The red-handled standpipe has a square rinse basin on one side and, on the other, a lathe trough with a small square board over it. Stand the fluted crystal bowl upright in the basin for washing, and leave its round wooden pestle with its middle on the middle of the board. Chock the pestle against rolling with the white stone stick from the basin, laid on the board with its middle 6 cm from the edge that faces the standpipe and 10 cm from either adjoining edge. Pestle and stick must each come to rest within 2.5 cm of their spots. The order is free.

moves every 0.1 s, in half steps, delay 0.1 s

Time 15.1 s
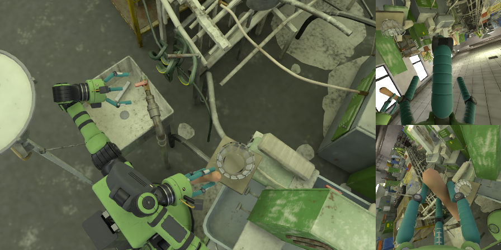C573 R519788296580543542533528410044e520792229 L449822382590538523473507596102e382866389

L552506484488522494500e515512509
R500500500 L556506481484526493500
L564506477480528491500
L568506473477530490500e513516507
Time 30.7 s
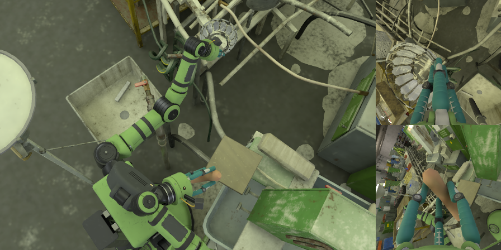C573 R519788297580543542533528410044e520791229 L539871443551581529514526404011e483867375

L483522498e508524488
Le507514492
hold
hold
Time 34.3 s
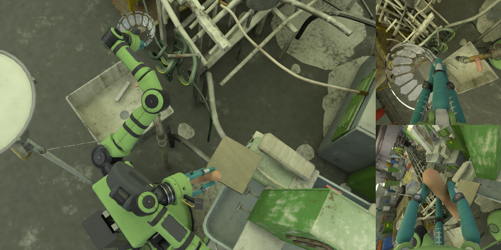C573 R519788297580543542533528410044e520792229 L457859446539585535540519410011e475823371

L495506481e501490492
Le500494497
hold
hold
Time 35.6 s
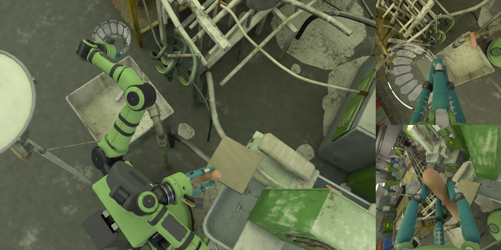C573 R518788297580543542533528410044e520792229 L426864436536584540550519415011e459805368

L413562414504498502500e413440472
L446556426e432456473
L470540447e450470479
L488520469e473484486
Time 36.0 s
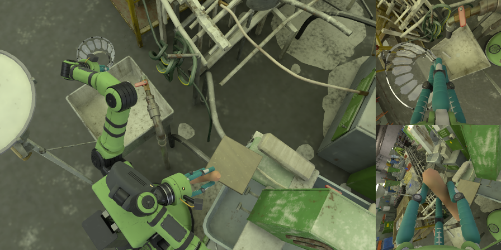C573 R518788297580543542533528410044e520792229 L414874424536584541551519416011e446797364

L496504485504502502500e488492492
L499498493e495498497
Le497500497
hold
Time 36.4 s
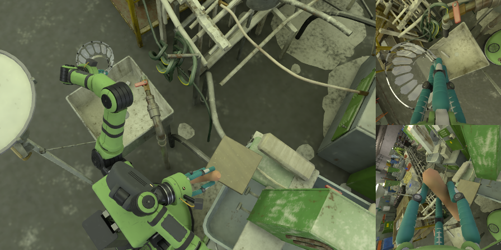C573 R519788297580543542533528410044e520791229 L413875422536584540550519416011e445796364

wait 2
R500504497 L500498497
R500514497e500514500 L500508497e501510494
R500524497e500524500 L500518497e501522494
R502534496e498538501 L500530497e501536494
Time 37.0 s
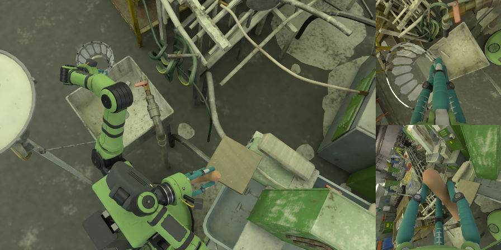C573 R519789297580543542533528410044e520792229 L413876422536584541550519416011e445797364

R502542496e498546501 L499538498e501544494
R500552497e500552500 L499546498e500550497
R500562497e502554499 L500556497e499552498
R500566497e503554497 L500558497e498552501
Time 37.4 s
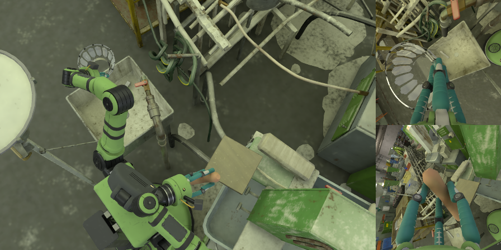C573 R519796297580543542533528410044e520799229 L413883422536584541550519416011e444804364

R502562496e503554497 L500556497503500503500e500552500
R502556496e502552499 L500550497e500550497
R502550496e498552501 L500544497e501550494
R499550496e498552501 L500544497e501550494
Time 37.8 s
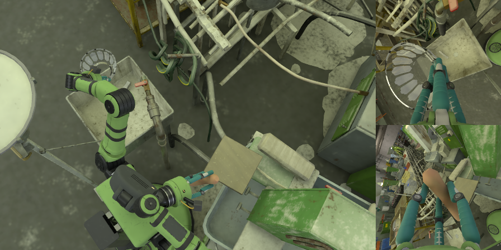C573 R519807297580543542533528410044e520810228 L413894422536584540550519415011e444815364

R499552496e498552501 L500546497e499552496
R499552496e498552501 L500546497e499550496
R500550497e498552501 L500544497e499550496
R500552497e500552500 L500546497e500550497
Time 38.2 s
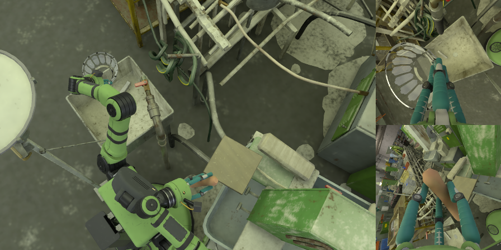C573 R519816297580543542533528410044e520819228 L413903422536584540550519415011e444823364

R500548497e498552501 L500542497e500550497
R502552496e500552500 L499546498e500550497
R502552496e500552500 L499546498e500550497
R500552497e500552500 L499546498e500550497
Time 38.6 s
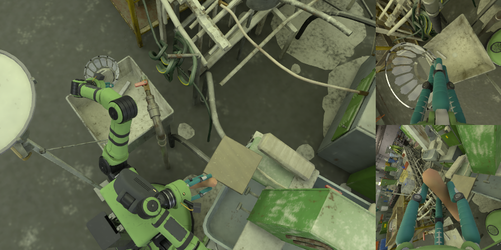C573 R519823297580543542533528410044e520825228 L413910422536584540550519415011e444830364

R500550497e500552500 L500546497e499550496
R500550497e498552501 L500544497e501550494
R500552497e500554500 L500546497e499550496
R500552497e500552500 L500546497e499550496
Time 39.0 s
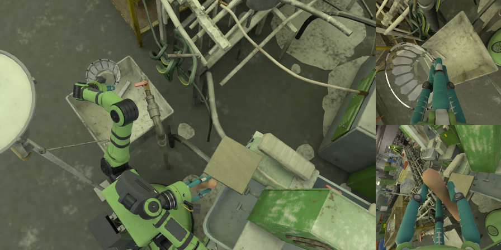C573 R519832297580543542533528410044e520834228 L413919422536584540550519415011e444838364

R500550497e500552500 L500544497e499550496
R500550497e500552500 L500546497e500550497
R500552497e500552500 L499546498e500550497
R502552496e500552500 L499546498e500550497
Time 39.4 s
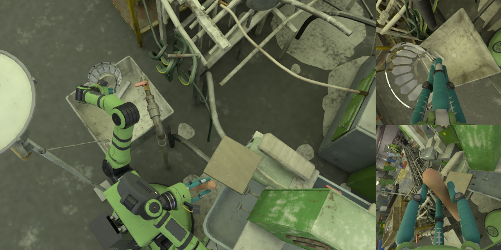C573 R519841297580543542533528410044e520844228 L413928422536584540550519415011e444849364

R502552496e500552500 L499546498e500550497
R502548496e500552500 L500544497e501550494
R499552496e500552500 L500546497e499550496
R499550496e498552501 L500544497e501550494
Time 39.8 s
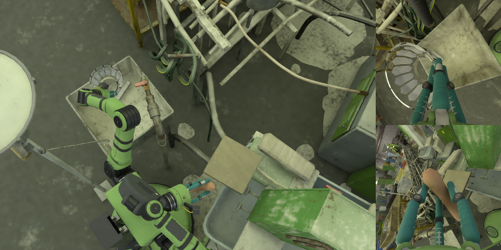C573 R519849297580543542533528410044e520851228 L413936422536584540550519415011e444856364

R500552497e498552501 L500544497e499550496
R500550497e498552501 L499544498e500550497
R500546497e498552501 L499540498e501550494
R500540497e494550502 L499534498e504550492
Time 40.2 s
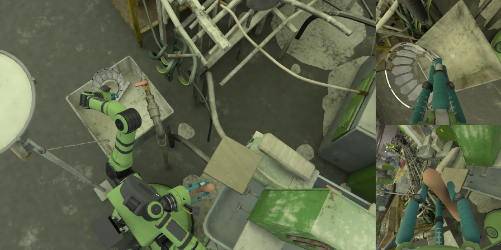C573 R519857297580543542533528410044e520860228 L413944422536584540550519415011e444864364

R500530497e496540501 L500526497e502538490
R500520497e498526501 L500514497e501526494
Le501510494
hold
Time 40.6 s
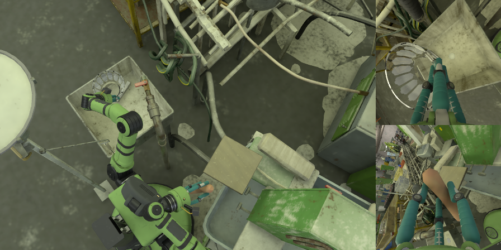C573 R519863297580543542533528410044e520867229 L413950422536584540550519415011e445871363

hold
hold
R500502497
R500506497e500506500 L499502498e499504498
R502514496e500514500 L499510498e499512498
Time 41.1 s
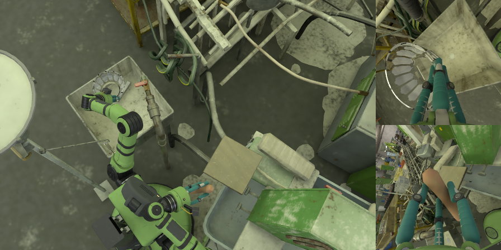C573 R519864297580543542533528410044e520867229 L413951422536584540550519415011e445872363

R502526496e500526500 L500520497e497524497
R500536497e499536498 L500530497e499534496
R500546497e500546500 L500540497e499544496
R500554497e500552500 L500548497e499550498
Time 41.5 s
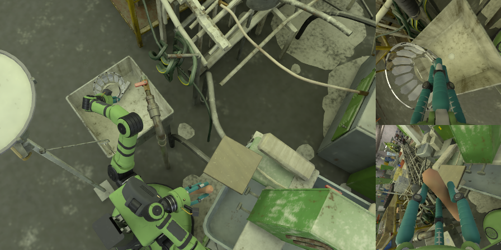C573 R519868297580543542533528410044e520870229 L413955422536584540550519415011e444875363

R500562497e503556497 L499558498e498554501
R500562497e502556499 L499558498e498554501
R500562497e502556499 L499556498e498554501
R500556497e500554500 L502550499e500552497
